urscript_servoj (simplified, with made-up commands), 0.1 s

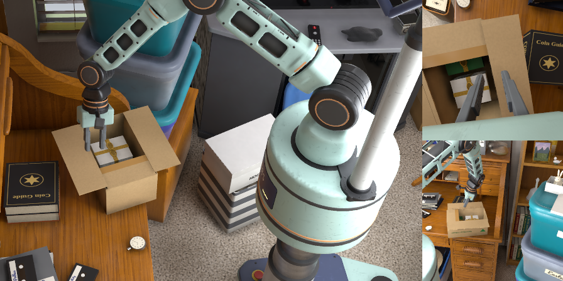R joints 34 59 20 88 6 40 45, 612 -135 149, 5 36 -93, 95 27 16, 30. Torso joints 258. Camera 620 1094 1580, -17 -65 -74, -98 15 10
servoj([0.5950, 1.0269, 0.3419, 1.5351, 0.1083, 0.7037, 0.7866])
rq_move(160)
set_torso([0.258])

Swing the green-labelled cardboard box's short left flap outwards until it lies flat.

servoj([0.6606, 1.0861, 0.3549, 1.5003, 0.1236, 0.9077, 0.7385])
